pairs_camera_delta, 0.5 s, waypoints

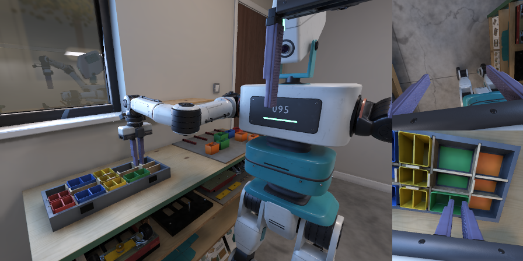R -252 138 795, 1 97 26, 70 -19 69, 17. L 171 -38 246, 2 97 26, -71 -17 68, 128. Base. Camera 443, -2 -97 -26

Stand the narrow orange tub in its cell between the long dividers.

R: position x=+142 y=-42 z=+136 rotation rx=+0.5 ry=+0.1 rz=-0.5 | L: position x=+0 y=+0 z=+0 rotation rx=-0.1 ry=+0.0 rz=+0.0 | base forward=+0 left=+0 turn_left=+0.0
